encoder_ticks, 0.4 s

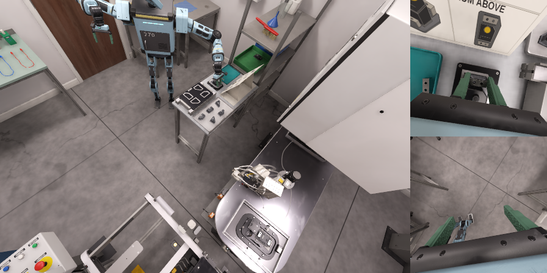R joints 54 108 -21 139 -74 82 41, 279 -394 314, 28 0 -96, -1 -100 0, 110. L joints 18 77 -20 88 -118 64 52, 406 638 42, 25 23 -94, 69 -72 1, 37. Torso joints 505. Base. Camera 1675 254 1337, -45 14 -88, 5 99 14
2667,3281,1804,3635,1204,2984,2516,110,2255,2929,1820,3053,704,2779,2639,37,505,0,0,2048

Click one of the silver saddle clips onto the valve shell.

2658,3273,1817,3634,1202,2991,2522,110,2262,2905,1809,3034,682,2771,2634,27,505,0,0,2048
